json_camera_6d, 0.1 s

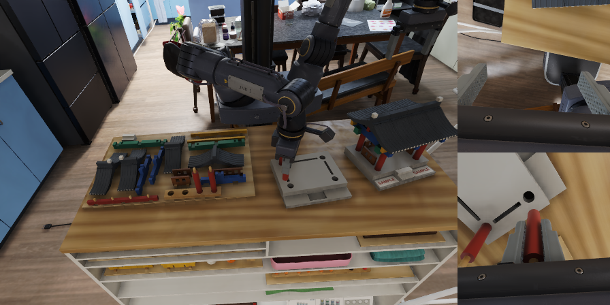R 164 40 726, 7 73 68, -39 65 -65, 17. L 564 -316 811, 8 73 68, -99 15 -5, 110. Base. Camera 650, -8 -73 -68
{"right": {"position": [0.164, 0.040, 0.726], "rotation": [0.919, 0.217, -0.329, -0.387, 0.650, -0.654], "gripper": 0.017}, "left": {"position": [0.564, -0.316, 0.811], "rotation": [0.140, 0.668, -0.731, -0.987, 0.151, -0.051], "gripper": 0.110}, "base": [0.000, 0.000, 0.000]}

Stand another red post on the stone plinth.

{"right": {"position": [0.182, 0.049, 0.734], "rotation": [0.921, 0.210, -0.329, -0.383, 0.647, -0.659], "gripper": 0.000}, "left": {"position": [0.564, -0.316, 0.811], "rotation": [0.140, 0.667, -0.731, -0.987, 0.151, -0.051], "gripper": 0.110}, "base": [0.000, 0.000, 0.000]}
